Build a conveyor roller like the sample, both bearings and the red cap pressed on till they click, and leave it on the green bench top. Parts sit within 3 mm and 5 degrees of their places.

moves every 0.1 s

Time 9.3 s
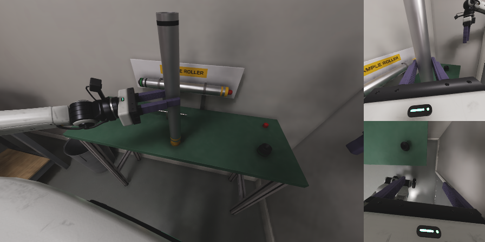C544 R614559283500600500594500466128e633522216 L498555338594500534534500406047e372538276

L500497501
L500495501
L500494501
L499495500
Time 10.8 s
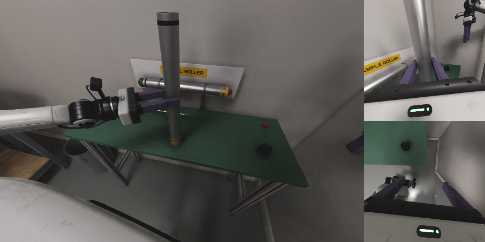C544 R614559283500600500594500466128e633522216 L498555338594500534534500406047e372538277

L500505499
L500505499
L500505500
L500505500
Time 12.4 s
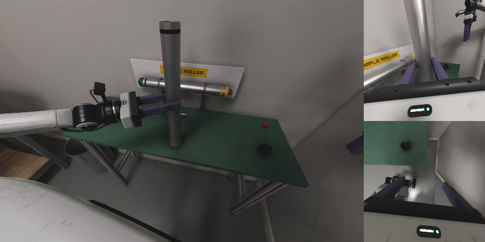C544 R614559283500600500594500466128e633522216 L499558338594502534534496406047e373540277

L516481492487503495500
L522489490481504493500
L527492488477504492500
L531492486474505491500
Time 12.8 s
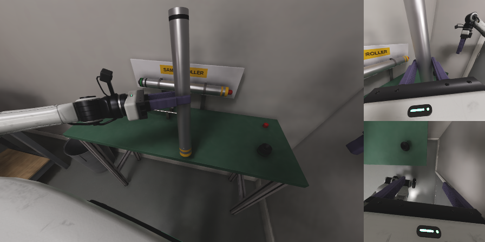C544 R614559283500600500594500466128e633522216 L507553334596503529528473408047e376544282

L532493485472506491500
L532494485472506492500
L531494486472505492500
L530495486472505493500
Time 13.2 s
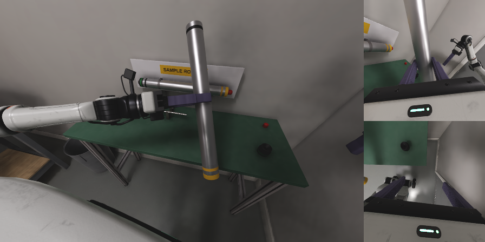C544 R614559283500600500594500466128e633522217 L521551327598501519515433427047e384548294

L530496488471505494500
L530496491471505494500e526512522
L530496491471505495500e525517519
L530496491471505495500
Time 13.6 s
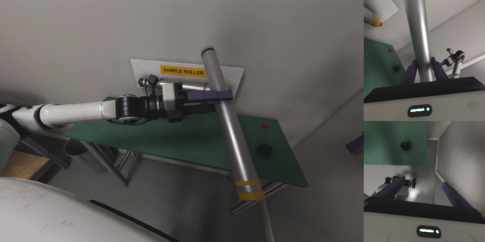C544 R614559283500600500594500466128e633522216 L536549322599499511503405470047e395554304

L530496491471505495500
L529495493471505495500
L529496494471505497500
L528497496470504499500
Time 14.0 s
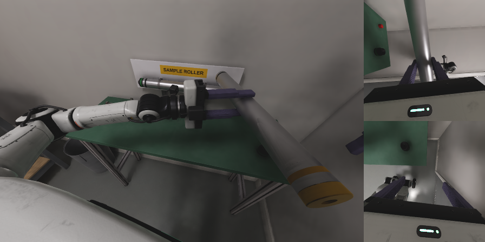C544 R614559283500600500594500466128e633522217 L550549319600497504497401516047e409562310

L528497498470503499500
L528499499470503500500
L528499499470504500500
L528497499470504500500e529504507
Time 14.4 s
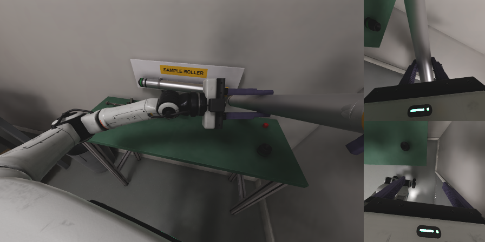C544 R614559283500600500594500466128e633522217 L563548318600499499499420560047e423568314

L529498500471504501500
L531499501471503501500
L534499505471502501500
L538499508471501501500
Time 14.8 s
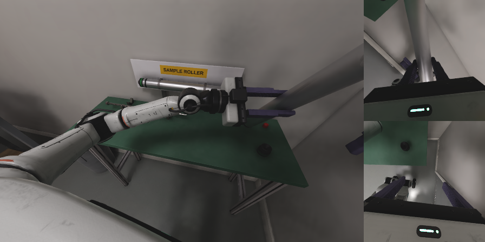C544 R614559283500600500594500466128e633522217 L577548319600500494505455589047e438570316

L539500510472500501500
L538502510473499501500
L530506509479499500500
L518511506488499500500
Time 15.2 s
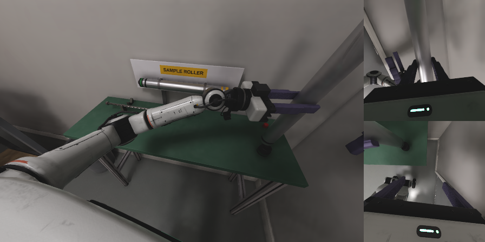C544 R614559283500600500594500466128e633522216 L593550322600500494506492599047e455572314

L508512504495499500500
L502509502
L500506501
hold
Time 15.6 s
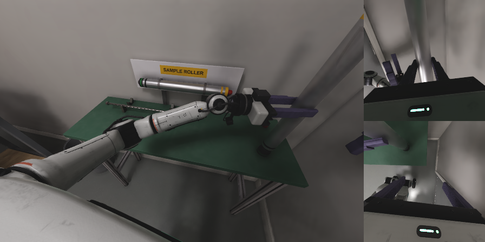C544 R614559283500600500594500466128e633522216 L596555323600500495505500600047e458575312

hold
hold
hold
L499498499
hold
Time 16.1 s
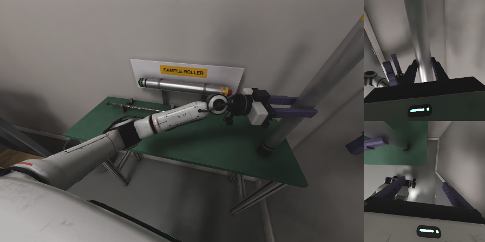C544 R614559283500600500594500466128e633522216 L596555323600500495505499600047e457575312

hold
L500498499499500499500
L500499500
L500502500
L499504500
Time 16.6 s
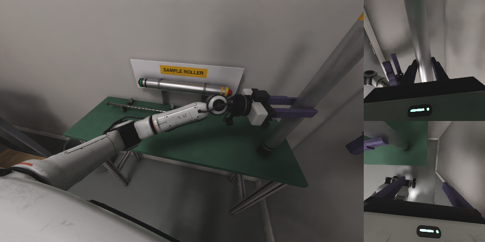C544 R614559283500600500594500466128e633522216 L596556324600499495505500600047e457575312

L499504500500500500500
L500504500
L500504500
L500505499
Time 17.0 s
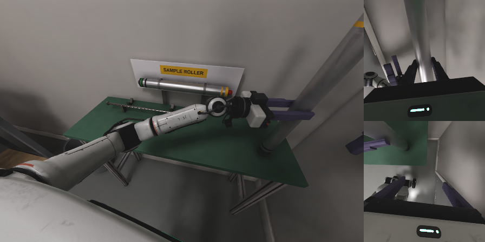C544 R614559283500600500594500466128e633522216 L596558324600500495505500600047e457576311

L500504500
L500503500
L500504500
L500504499
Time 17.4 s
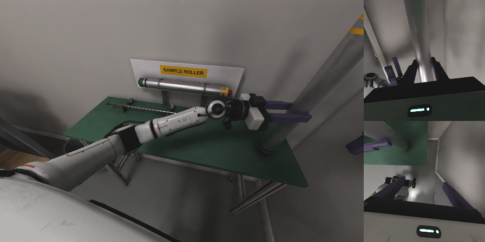C544 R614559283500600500594500466128e633522216 L596560324600500495505500600047e457578310

L499504499
L500505499
L500507500
L501509500
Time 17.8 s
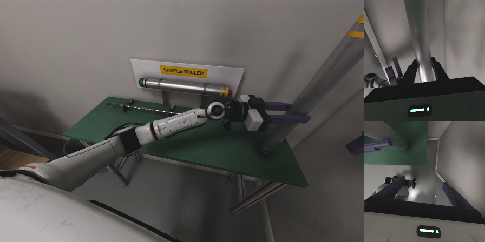C544 R614559283500600500594500466128e633522217 L596561324600499495505500600047e458580309

L501511500499500501500
L500511500
hold
hold
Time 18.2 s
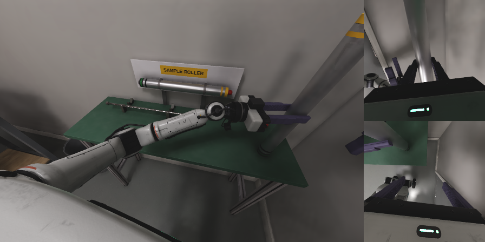C544 R614559283500600500594500466128e633522217 L596561324600498495505500600047e458580309

L500505500
L498499501499501503500
L489491505501501507500
L478484510504501511500
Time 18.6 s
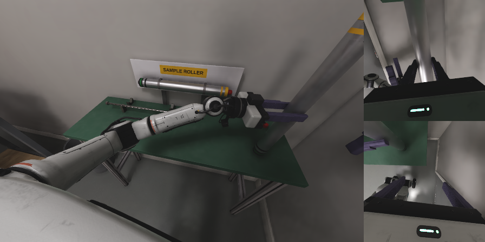C544 R614559283500600500594500466128e633522216 L594561324600504494506501600047e455576312

L464484516507503516500
L453495518508504522500
L447505520508503525500
L445513520508502526500
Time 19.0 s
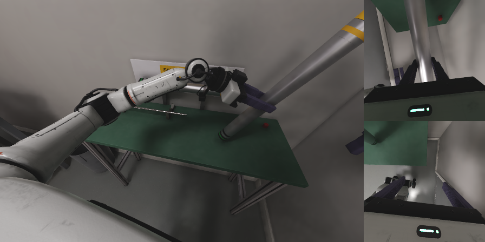C544 R614559283500600500594500466128e633522216 L575559333592538493511492599047e442556321

L445519518507502526500
L445524517506501526500
L446529515505501527500
L446532513505501527500
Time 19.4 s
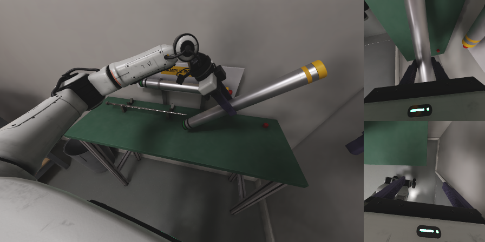C544 R614559283500600500594500466128e633522216 L547572341564577498518488598047e435543323

L448534512504500526500
L448536511503500525500
L449538509502500524500
L451539508501499522500
